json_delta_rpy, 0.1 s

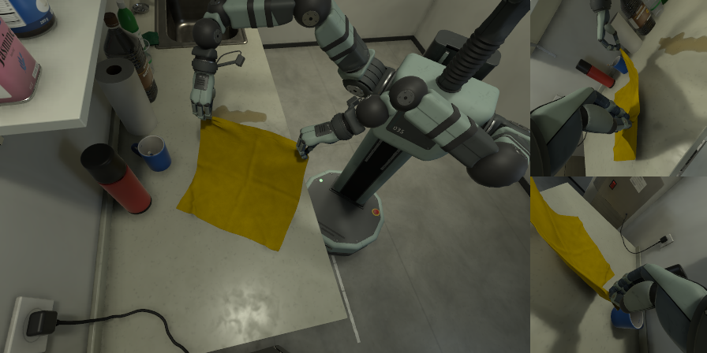R 458 -521 188, 1 0 -100, 92 38 1, 0, tips 13 39 101, 17 46 104, 4 46 104, -11 44 102. L 401 -237 187, 7 -8 -99, -56 82 -11, 0, tips 12 -31 106, 17 -42 105, 4 -40 106, -10 -38 102. Camera 822 -136 755, -44 -22 -87, -55 83 7

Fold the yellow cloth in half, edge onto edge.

{"right": {"position": {"x": -0.4, "y": 1.4, "z": 15.5}}, "left": {"position": {"x": -1.8, "y": 1.2, "z": 14.6}}}
